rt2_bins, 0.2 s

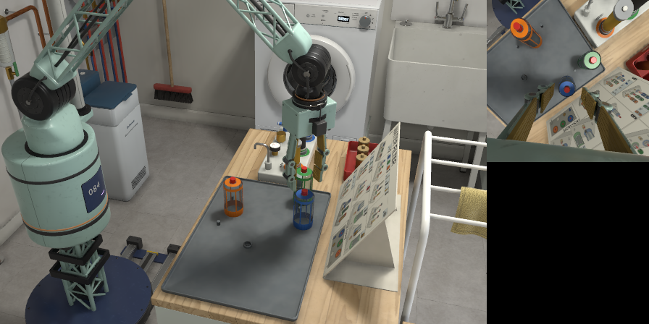R 838 -5 172, 0 1 -100, 71 70 1, 74. Base. Camera 1035 -1215 1035, -25 79 -55, 96 29 -2

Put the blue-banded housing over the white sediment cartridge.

0 129 126 123 128 128 128 148 128 128 128
